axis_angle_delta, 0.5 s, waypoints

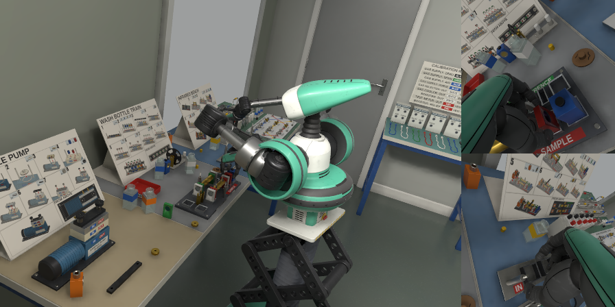R 579 -246 163, 0 1 -100, 85 -53 0, 24, tips 15 20 124, 15 74 125, 6 43 74, -10 40 66, -21 39 59. L 412 -74 70, -1 -1 -100, -96 -27 1, 24, tips 16 -20 124, 16 -74 125, 6 -44 69, -10 -40 61, -21 -39 55. Base. Camera -440 1208 882, 51 -75 -42, -77 -61 17

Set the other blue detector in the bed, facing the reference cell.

right position: 2.9 9.3 0.3; rotation: 0.00 0.01 1.00 12.8; gripper: 2.6; thumb: 0.0 -0.1 0.0; index: 0.0 0.0 0.0; middle: 0.0 0.0 0.0; ring: 0.0 0.0 -0.1; little: 0.0 0.0 0.0
left position: 0.2 0.8 3.3; rotation: 0.15 -0.10 -0.98 1.5; gripper: 2.5; thumb: -0.1 0.1 0.0; index: -0.1 0.0 0.0; middle: 0.0 0.0 0.5; ring: 0.0 0.0 0.4; little: 0.0 0.0 0.3
base: 0.0 0.0 0.0
